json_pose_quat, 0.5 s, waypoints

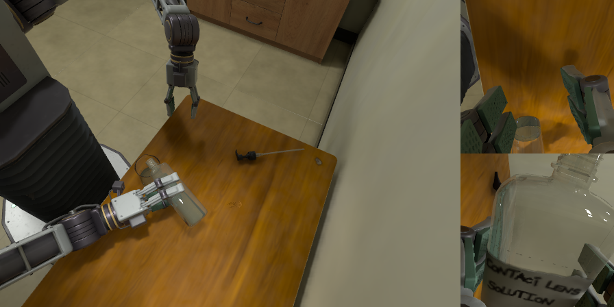R 603 45 870, 57 82 -5, 18 -7 98, 80. L 481 286 860, 15 -35 -92, 93 36 1, 59. Camera 802 -172 1524, -16 50 -85, 90 43 8
{"right": {"position": [0.603, 0.045, 0.870], "rotation": [0.146, 0.280, 0.667, 0.674], "gripper": 0.080}, "left": {"position": [0.481, 0.286, 0.860], "rotation": [0.163, 0.558, 0.807, -0.104], "gripper": 0.059}}

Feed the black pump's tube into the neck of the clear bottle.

{"right": {"position": [0.619, 0.051, 0.876], "rotation": [0.019, 0.401, 0.633, 0.662], "gripper": 0.074}, "left": {"position": [0.525, 0.285, 0.861], "rotation": [0.187, 0.402, 0.894, -0.072], "gripper": 0.056}}
